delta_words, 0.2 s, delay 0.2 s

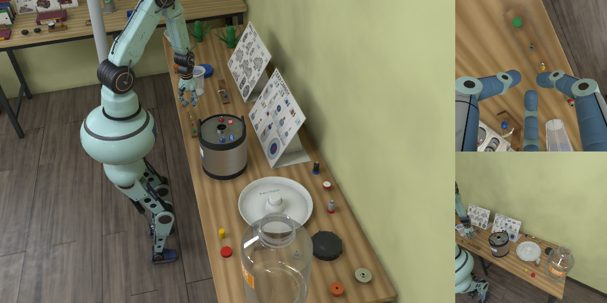R -261 1302 1797, 0 100 1, -67 0 74, 20, tips 0 -22 145, 14 8 145, -14 8 145. Base. Camera 1460, -4 67 74, 100 6 0

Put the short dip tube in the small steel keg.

R down 10 near 3 tipaway 1 open 6t500502501i505502502m495502502 B500500500
